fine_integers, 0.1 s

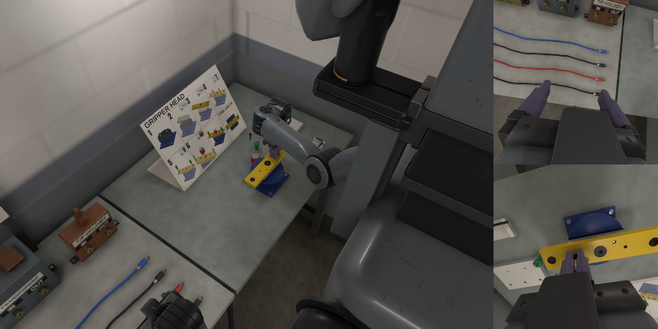R 509 -468 107, 0 0 -100, 3 100 0, 9. L 400 237 255, 57 0 -82, 0 -100 0, 94. Base. Camera 57 343 1116, 38 -53 -76, -81 -58 0
50913,-46805,10661,-479,-31377,32,856,39953,23682,25515,-29975,18,-9323,9400,0,0,0

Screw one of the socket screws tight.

50942,-46696,10664,-7657,-30428,18,50,39926,23717,25499,-29976,20,-9311,9400,8,-1,1
